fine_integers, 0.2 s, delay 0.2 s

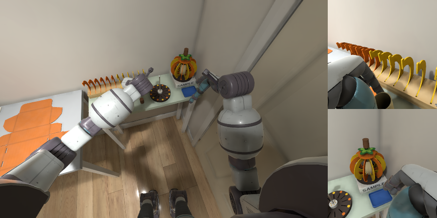R 537 -196 211, 12 46 -88, 88 -46 -12, 119, tips 21 -14 152, 30 130 154, 6 130 155. L 674 142 79, 32 -11 -94, -42 -91 -4, 20, tips 22 -29 154, 23 -86 156, 9 -54 92. Base. Camera 115 -4 758, 51 -3 -86, -6 -100 0
53707,-19588,21144,-23757,-13849,-4951,11900,2129,-1356,15191,2995,12958,15361,574,13025,15452,67430,14243,7935,29831,-6688,5300,2024,2167,-2931,15408,2275,-8601,15559,877,-5388,9235,0,0,0

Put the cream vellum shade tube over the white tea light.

53709,-19588,21140,-23757,-13849,-4950,11900,2124,-1353,15192,2996,12954,15362,572,13022,15453,67417,14247,8654,29831,-6689,5295,335,2160,-3740,15249,2347,-7861,15383,880,-5334,8718,7,11,0
